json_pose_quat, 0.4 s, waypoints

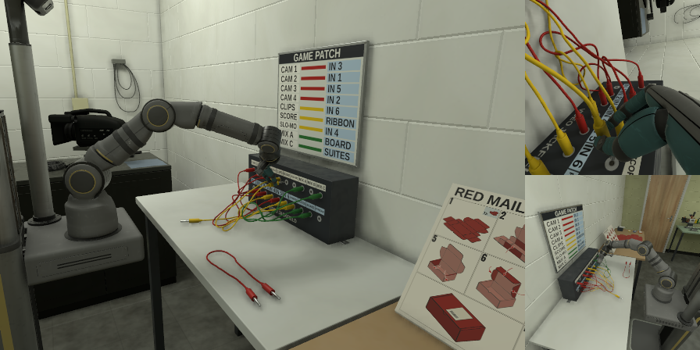R 611 -87 150, 54 3 -84, -6 100 -1, 4, tips 14 27 104, 14 50 106, 5 38 52. Base. Camera -21 -1065 459, 50 83 -24, 86 -51 1
{"arm": {"position": [0.611, -0.087, 0.150], "rotation": [0.282, -0.029, 0.959, 0.005], "gripper": 0.004, "thumb": [0.014, 0.027, 0.104], "index": [0.014, 0.050, 0.106], "middle": [0.005, 0.038, 0.052]}, "base": [0.000, 0.000, 0.000]}

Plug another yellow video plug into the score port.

{"arm": {"position": [0.620, -0.087, 0.151], "rotation": [0.269, -0.020, 0.963, 0.002], "gripper": 0.000, "thumb": [0.015, 0.037, 0.101], "index": [0.014, 0.040, 0.103], "middle": [0.005, 0.038, 0.053]}}
